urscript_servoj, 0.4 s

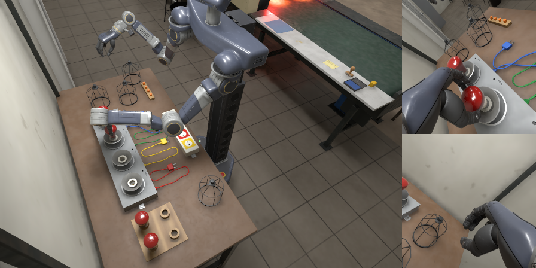R joints 78 38 -32 107 60 -87 -25, 452 -429 278, 34 5 -94, 93 14 34, 20, tips 15 29 124, 24 65 126, 7 64 125, -10 40 66, -21 39 59. L joints -2 59 -22 45 56 -93 -75, 576 1 151, 0 0 -100, 13 99 0, 51, tips 16 -13 124, 25 -79 125, 6 -80 125, -10 -43 56, -22 -42 51. Torso joints 628. Base. Camera 610 877 1117, -34 -52 -78, -88 48 6
servoj([1.3610, 0.6695, -0.5545, 1.8679, 1.0553, -1.5229, -0.4388]) # right
rq_move(201) # right
set_thumb([0.015, 0.029, 0.124]) # right
set_index([0.024, 0.065, 0.126]) # right
set_middle([0.007, 0.064, 0.125]) # right
set_ring([-0.010, 0.040, 0.066]) # right
set_little([-0.021, 0.039, 0.059]) # right
servoj([-0.0347, 1.0361, -0.3869, 0.7891, 0.9736, -1.6254, -1.3057]) # left
rq_move(120) # left
set_thumb([0.016, -0.013, 0.124]) # left
set_index([0.025, -0.079, 0.125]) # left
set_middle([0.006, -0.080, 0.125]) # left
set_ring([-0.010, -0.043, 0.056]) # left
set_little([-0.022, -0.042, 0.051]) # left
set_torso([0.628])
set_base([0.000, 0.000, 0.0000])

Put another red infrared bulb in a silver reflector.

rq_move(200) # right
set_thumb([0.016, 0.029, 0.124]) # right
set_middle([0.006, 0.064, 0.125]) # right
set_ring([-0.010, 0.040, 0.065]) # right
set_little([-0.021, 0.039, 0.060]) # right
servoj([-0.0386, 1.0411, -0.3863, 0.7797, 0.9734, -1.6260, -1.3072]) # left
rq_move(106) # left
set_thumb([0.016, -0.010, 0.124]) # left
set_index([0.025, -0.083, 0.125]) # left
set_middle([0.006, -0.083, 0.125]) # left
set_ring([-0.010, -0.042, 0.057]) # left
set_little([-0.021, -0.042, 0.051]) # left
